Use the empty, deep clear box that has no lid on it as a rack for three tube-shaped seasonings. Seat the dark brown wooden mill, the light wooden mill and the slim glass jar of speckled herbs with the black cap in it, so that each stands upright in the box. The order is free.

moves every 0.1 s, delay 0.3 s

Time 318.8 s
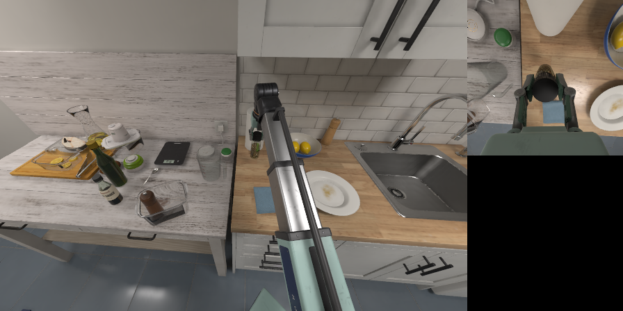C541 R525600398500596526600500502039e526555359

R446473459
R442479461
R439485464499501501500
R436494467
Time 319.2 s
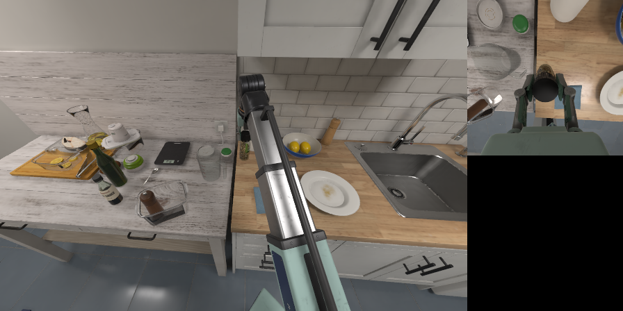C541 R509591384500596526600500502039e513547347

R434502470
R433510473500501500500
R433516476
R433518478
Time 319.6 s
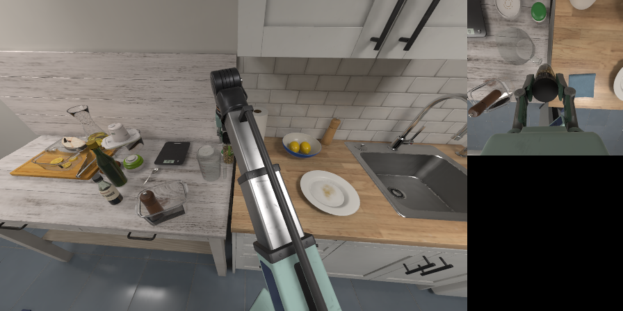C541 R490586373500597526600500501039e496545338

R433518478
R434514478
R437510477500501501500
R446506479
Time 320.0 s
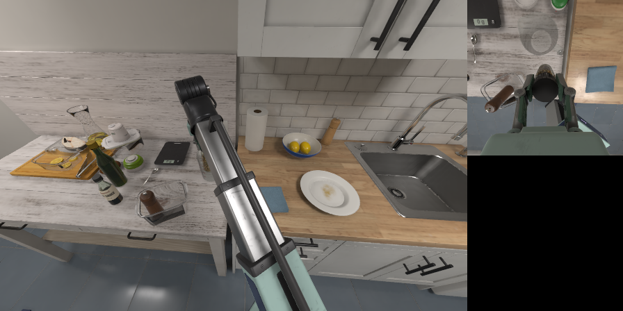C541 R469591365501597526600499500039e478549331

R459503483
R475501489
hold
hold
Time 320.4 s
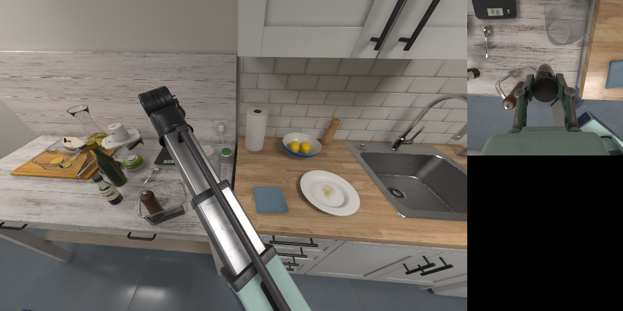C541 R450594359501596526600500499039e462551326

hold
hold
R492502498
R483504494
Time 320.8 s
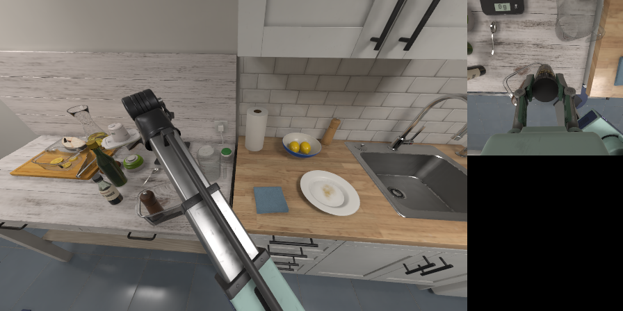C541 R446595357500597526600500499039e460551325

R471504488
R462504483
R457505478
R457510477
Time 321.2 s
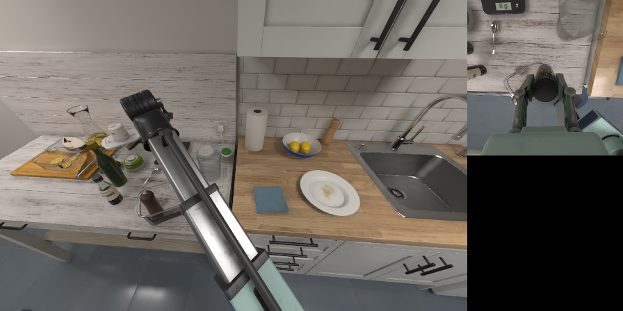C541 R443595356500597526600500499039e456552324

R467521481
R479532488
R490540494
R496543498
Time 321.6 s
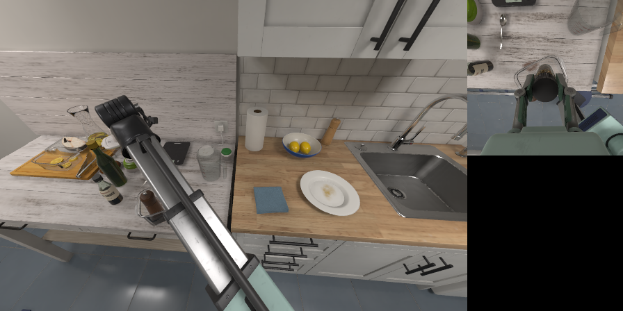C541 R430598350501596526600500499039e445555318

R499543499
R500543500
R500540499
R500537499
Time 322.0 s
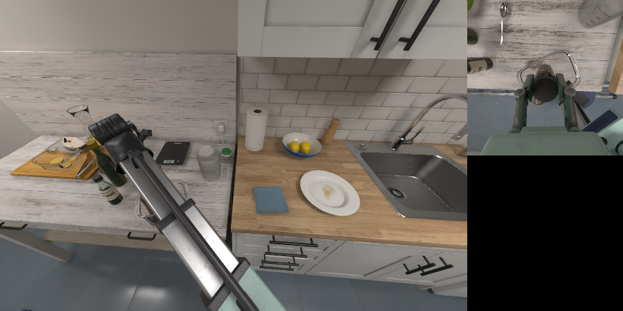C541 R426610347500597526600500499039e443566317

R500530499
R500524500
R500519500
R500516500
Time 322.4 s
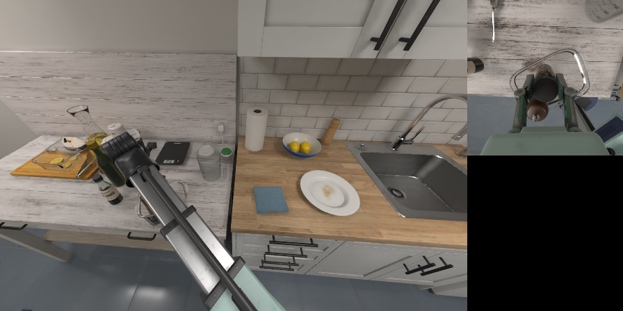C541 R426622347500597526600500499039e443577316

R500511500
hold
hold
hold
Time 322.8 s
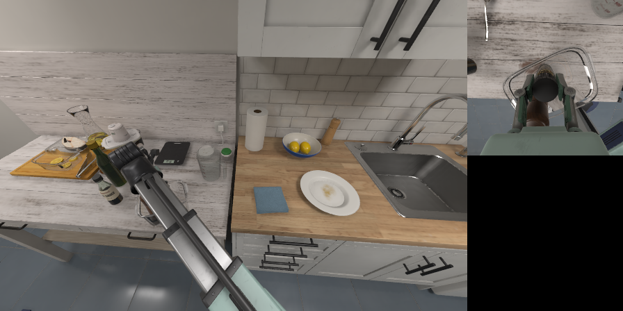C541 R426629347500597526600500499039e443581316

R500503500500500500518
hold
hold
hold
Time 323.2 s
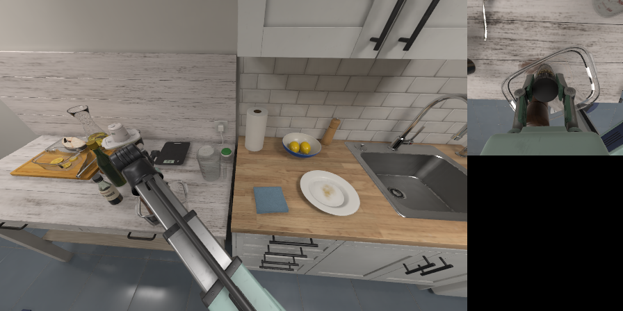C541 R426629347500596526600500499039e443582316

hold
hold
R500494500
R500486500
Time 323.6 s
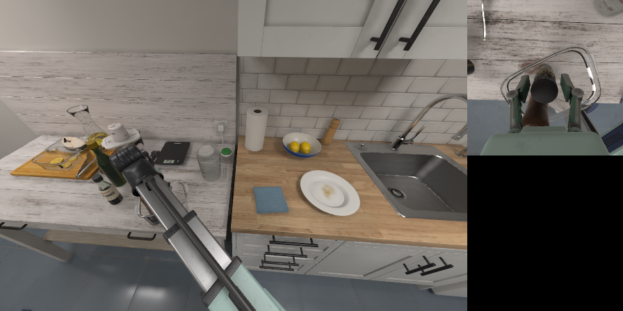C541 R426630347500596526600500499057e443582316

R501473500
R502461501
R514458506
R533464514
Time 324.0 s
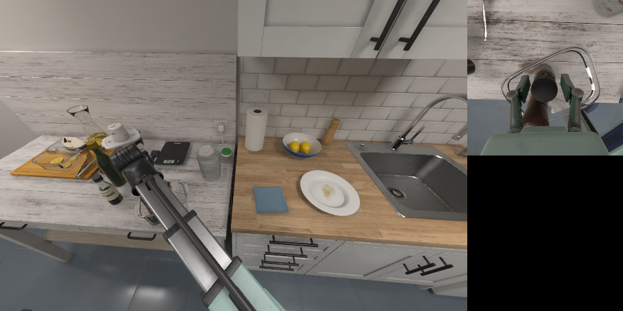C541 R426628347500596526600500499057e443579316

R552475522499500500505
R565486527
R570493529500500500517
R572498529
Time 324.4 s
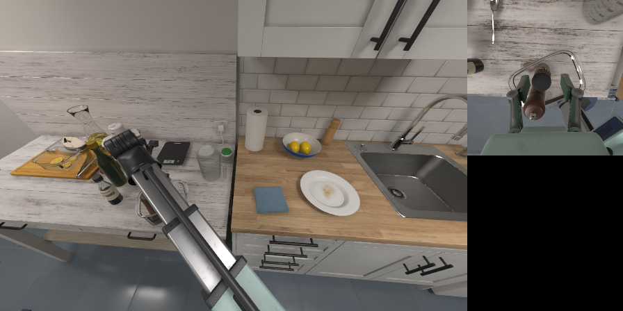C541 R431616350500596526600500499057e450569319

R572499530501500499513
R572500530501500499500
R572500530501501499500
R573499530
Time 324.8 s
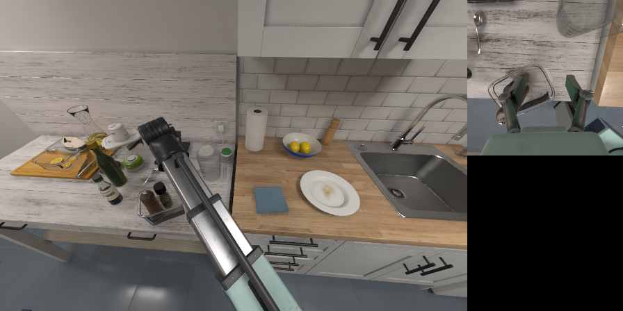C541 R453613359500597526600501499077e469568326

R573498530502501500500
R573497530
R572496530502501499500
R572495530
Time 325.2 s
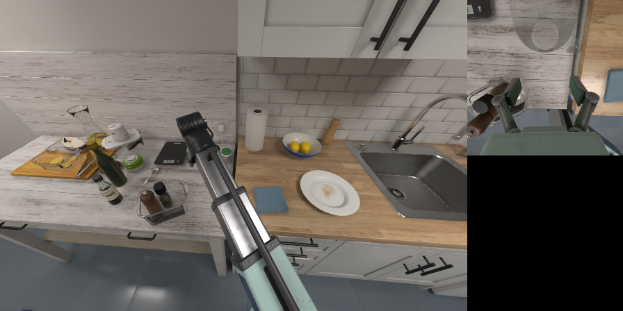C541 R476613368500596526600500498086e489568334

R572494530502501499500
R572493530
R572493529
R572493530501501499500
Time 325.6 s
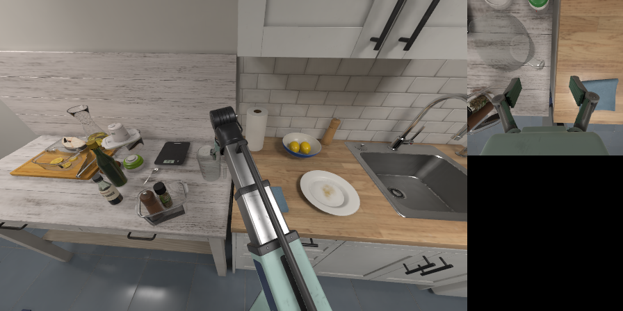C541 R498612377500596528600500498086e508567341

R572493530
R572493530502502500500
R573493530
R573494530
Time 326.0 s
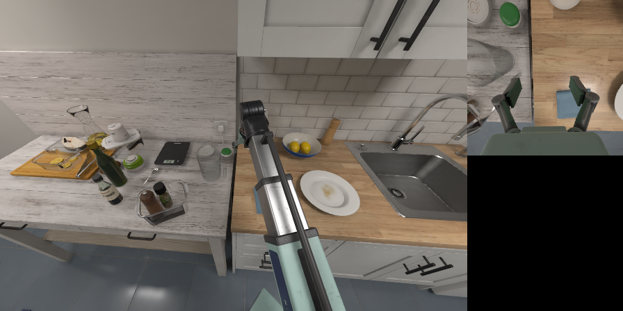C541 R521610386501596529600500497086e527565349

R573494530501501499500
R572495530501501499500
R572495529
R572495530502501499500
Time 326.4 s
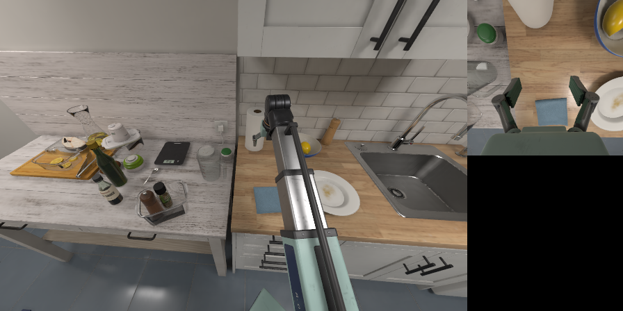C541 R543608396500595530600501496086e546563357

R573495530
R573496530
R573496530501501500500
R572496530501501500500
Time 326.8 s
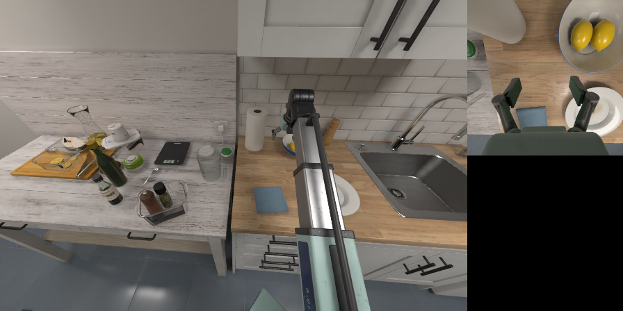C541 R566606405501595532600500495086e565562365

R572496530502501500500
R572496530
R572496530
R573496530501501499500
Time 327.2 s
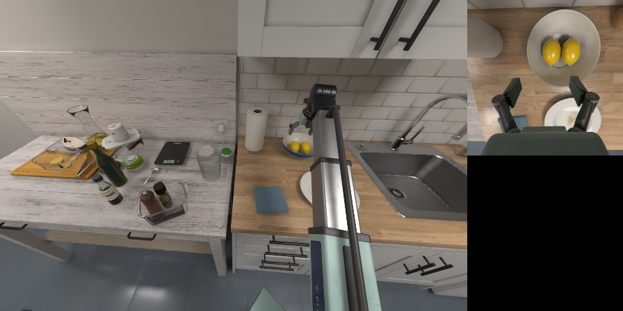C541 R588605415501595533600500495086e585560375

R573496530
R573495529
R572495529
R570495529
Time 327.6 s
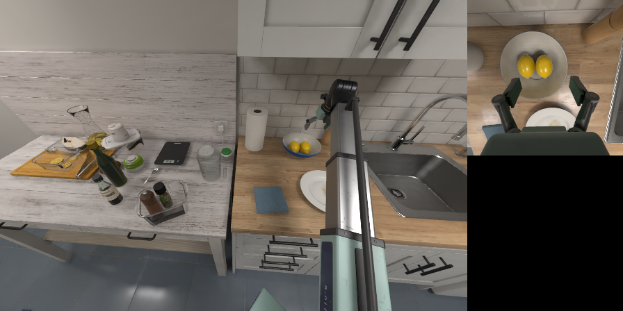C541 R611603424502594534600500494086e605559384

R564496526
R552497522
R536498515
R521498508
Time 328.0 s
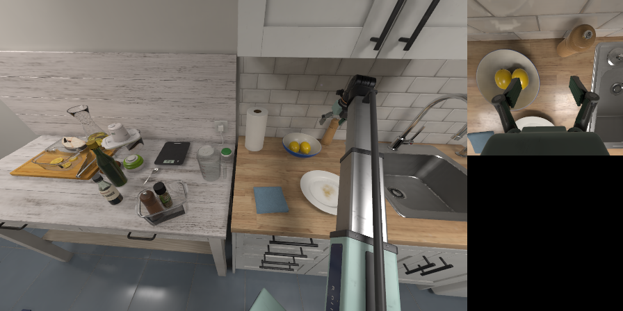C541 R633602433502594534600500494086e625557393

hold
hold
hold
hold
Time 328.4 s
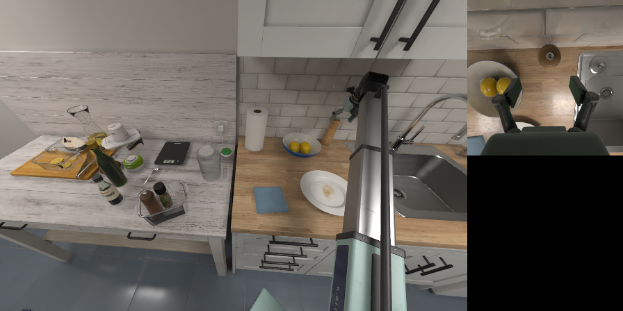C541 R645601438502594534600500494086e634556397

R501505505
R502511510500500500496
R504521518
R505526524500500500490
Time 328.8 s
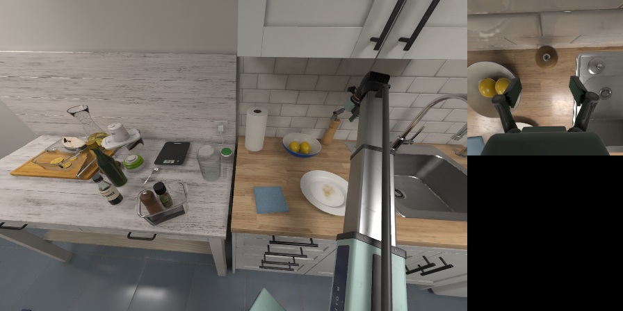C541 R645601438502594534600500493086e634556397

R505527526
R504525525500500500486
R503520520
R501515515
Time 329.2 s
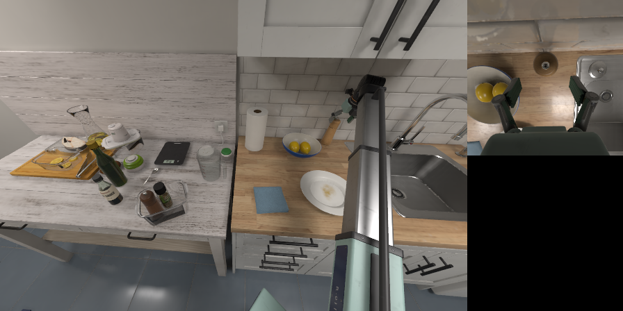C541 R646607443502594534600500494084e635562403

R501510509
R500505505
hold
hold
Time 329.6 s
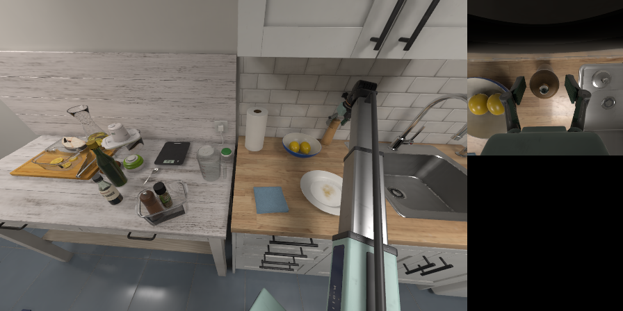C541 R647613449502594534600500494072e636567409

R500500500500500500460
R500500500500500500460
R500500500500500500460
R500500500500500500460
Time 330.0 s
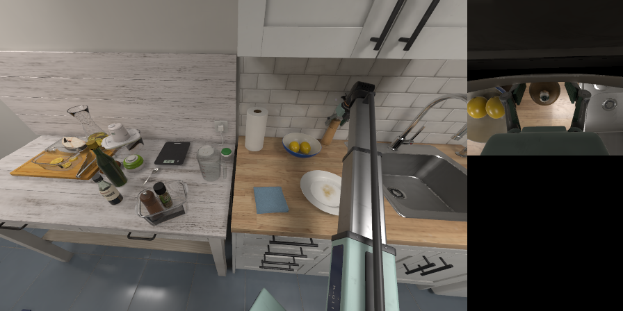C541 R647614450502594534600500494072e636567409

R501500500500500500490
R501500500500500500490
R501495500500500500490
R500487500
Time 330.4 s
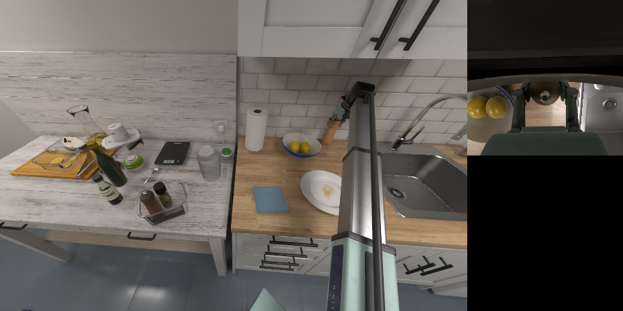C541 R647614450502594534600500494045e636567409

R500477500
R499469500
R500472500
R500481500
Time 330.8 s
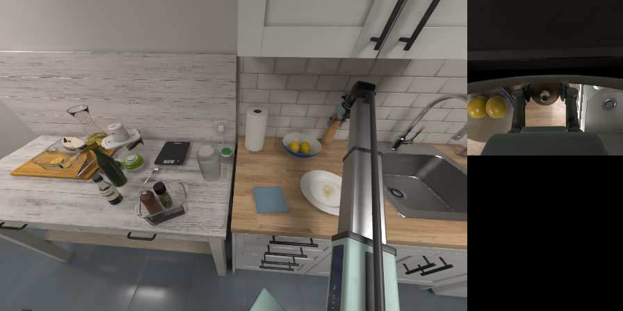C541 R647612450502594534600500494045e636565409

hold
hold
hold
hold
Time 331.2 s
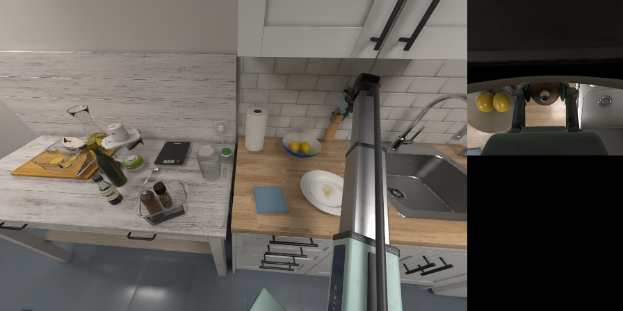C541 R647605450502594534600500494045e636558409

R499498491
R498496480
R495494462500498500500
R492492447500495500500
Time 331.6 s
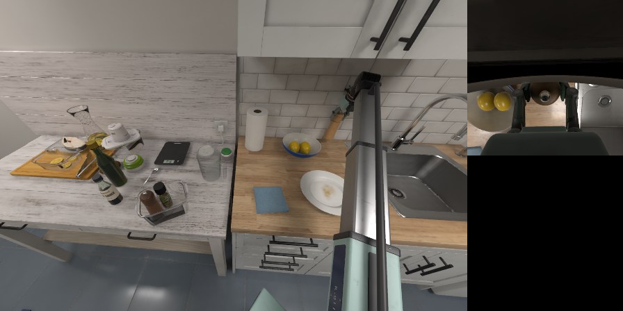C541 R647604450502594534600500494045e636558409

R487491436500492500500
R483489430500489500500
R479489428500488500500
R475490428500488500500
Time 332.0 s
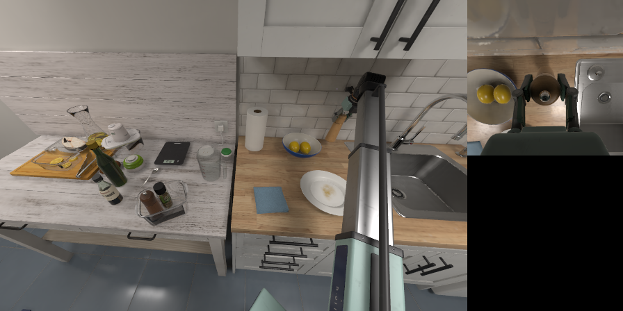C541 R646603439501594534600500496045e634557395

R469490431500488500500
R464490433499487500500
R458491437499487500500
R454492440499487501500
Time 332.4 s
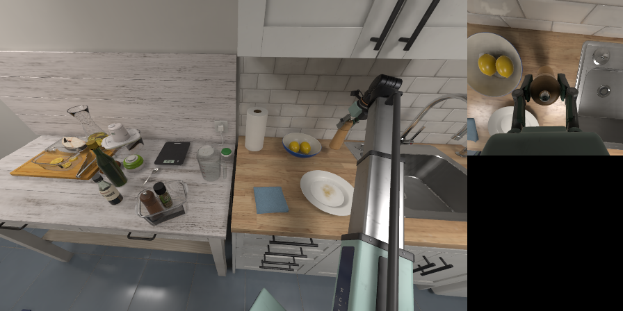C541 R639599417497594534600500509045e629555374

R448492445500487501500
R443493449500487501500
R439493455500487500500
R436494459500488500500
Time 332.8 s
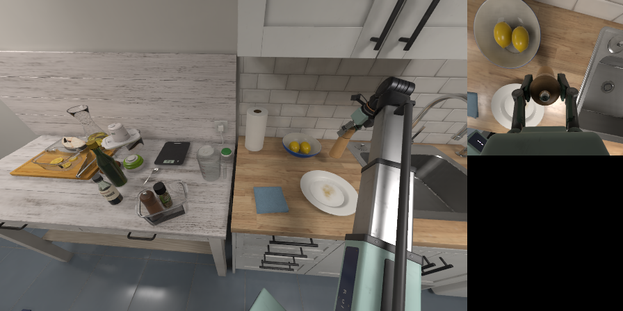C541 R626597397493594533598500522045e618553356

R434494464500488500500
R431495467500488500500
R430495470500487500500
R428495473499487500500
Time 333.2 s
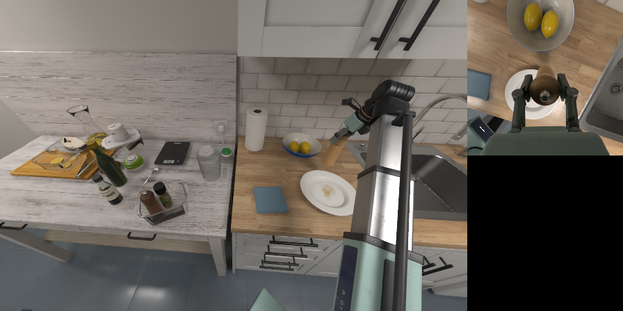C541 R607595383488594532594500535045e603553343

R427495475499487501500
R427495477500487501500
R426495479500487501500
R426495480500487501500
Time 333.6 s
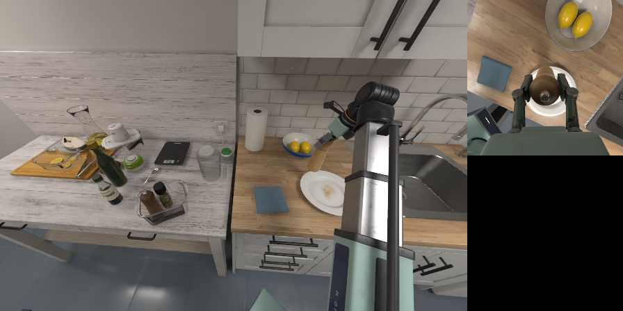C541 R585593374484594530588499547045e585552335

R426495482500487500500
R426496482500488500500
R426496483500488500500
R425496484500488501500
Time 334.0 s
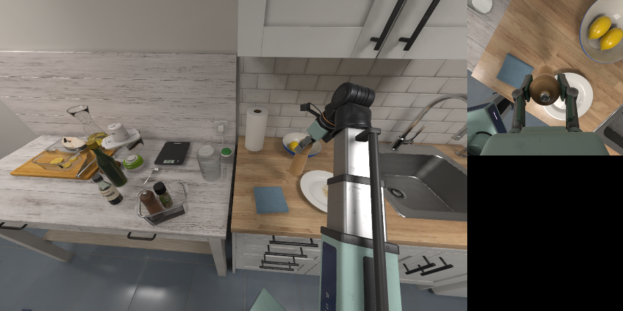C541 R562592367480594528581500559045e567552330

R425496485500487501500
R425496485500487501500
R425496485500487501500
R425496485500487501500
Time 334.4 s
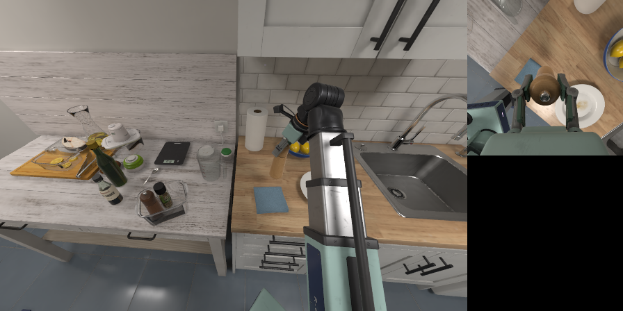C541 R539591362477594525572499569045e549551327

R424497485500487501500
R424497485500488501500
R425497485499491500500
R425498485
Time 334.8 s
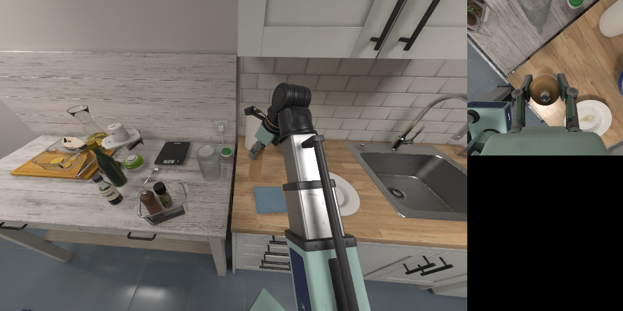C541 R516590357473594522562499579045e531550325

R426498485
R426499484
R427500484
R430501485
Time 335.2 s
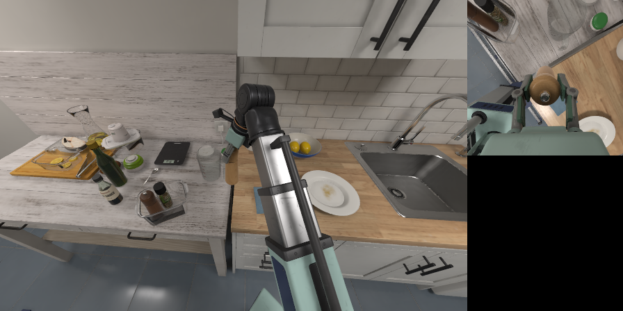C541 R492589353472594518554500584045e512549322

R441501487500500501500
R454501490
R472500493
hold
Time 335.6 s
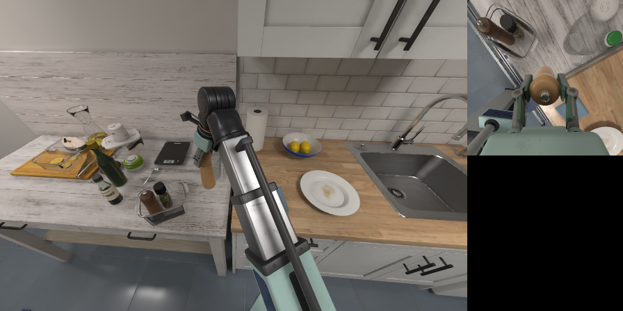C541 R469589348472594518554500584045e493549319

hold
hold
hold
R492502498
